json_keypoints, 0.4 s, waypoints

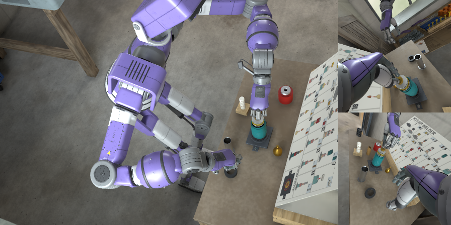R 382 -293 183, 1 0 -100, 71 71 1, 58, tips 15 10 124, 24 84 126, 6 83 125, -10 40 66. L 433 -50 182, 0 -2 -100, -14 99 -2, 1, tips 15 -40 124, 24 -55 125, 6 -56 124, -10 -40 65. Base. Camera 709 -817 1527, -38 42 -82, 91 35 -23
{"right": {"points": [380.8, -292.6, 303.0, 353.9, -320.4, 182.8, 409.5, -264.9, 183.2], "thumb": [14.9, 9.9, 124.3], "index": [23.6, 83.7, 125.7], "middle": [6.4, 83.1, 124.9], "ring": [-10.0, 40.4, 66.0]}, "left": {"points": [433.3, -47.5, 301.6, 431.4, -39.3, 181.4, 434.4, -60.2, 181.8], "thumb": [15.2, -39.6, 123.9], "index": [23.9, -55.4, 124.9], "middle": [6.2, -55.9, 124.5], "ring": [-9.9, -40.2, 65.1]}, "base": [0.0, 0.0, 0.000]}

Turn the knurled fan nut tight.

{"right": {"points": [381.0, -292.8, 302.8, 354.1, -320.6, 182.7, 409.6, -265.2, 183.0], "thumb": [15.0, 10.0, 124.3], "index": [23.6, 83.9, 125.7], "middle": [6.3, 83.2, 124.9], "ring": [-10.0, 40.3, 65.3]}, "left": {"points": [429.2, -50.3, 301.4, 421.5, -44.2, 181.1, 442.4, -59.1, 181.7], "thumb": [14.9, -36.5, 125.1], "index": [24.3, -57.1, 125.3], "middle": [6.5, -57.8, 125.2], "ring": [-9.9, -40.2, 66.6]}, "base": [-0.1, 0.2, 0.000]}
